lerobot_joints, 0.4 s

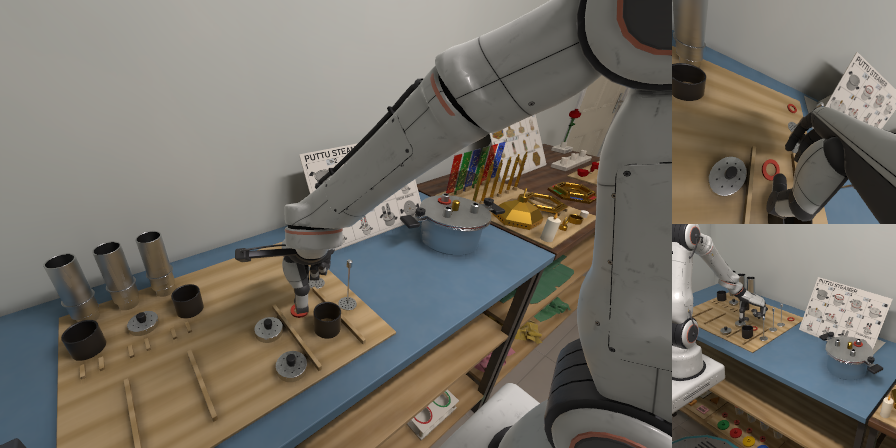R joints -17 9 128 -70 31 87, 573 80 61, -1 0 -100, 91 -42 -1, 28, tips 23 32 155, 24 101 156, 9 62 105, -14 58 94, -31 56 84. Torso joints 527. Base. Camera 79 341 571, 70 -51 -50, -58 -82 2
{"j1.pos": -16.8, "j2.pos": 9.2, "j3.pos": 128.4, "j4.pos": -70.0, "j5.pos": 30.9, "j6.pos": 86.8, "grip.pos": 21, "thumb_x.pos": 23.3, "thumb_y.pos": 31.8, "thumb_z.pos": 154.8, "index_x.pos": 23.6, "index_y.pos": 101.1, "index_z.pos": 156.0, "middle_x.pos": 9.0, "middle_y.pos": 62.1, "middle_z.pos": 105.2, "ring_x.pos": -13.7, "ring_y.pos": 57.5, "ring_z.pos": 93.9, "little_x.pos": -30.5, "little_y.pos": 55.8, "little_z.pos": 84.2, "t1.pos": 527.2, "forward.pos": 0.0, "left.pos": 0.0, "turn_left.pos": 0.0}

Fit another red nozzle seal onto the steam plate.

{"j1.pos": -16.6, "j2.pos": 9.8, "j3.pos": 128.7, "j4.pos": -72.0, "j5.pos": 30.3, "j6.pos": 89.5, "grip.pos": 21, "thumb_x.pos": 23.4, "thumb_y.pos": 31.6, "thumb_z.pos": 154.8, "index_x.pos": 23.6, "index_y.pos": 101.1, "index_z.pos": 155.9, "middle_x.pos": 8.9, "middle_y.pos": 61.3, "middle_z.pos": 105.8, "ring_x.pos": -13.7, "ring_y.pos": 57.5, "ring_z.pos": 94.0, "little_x.pos": -30.3, "little_y.pos": 55.9, "little_z.pos": 84.1, "t1.pos": 527.2, "forward.pos": 0.0, "left.pos": 0.0, "turn_left.pos": 0.0}
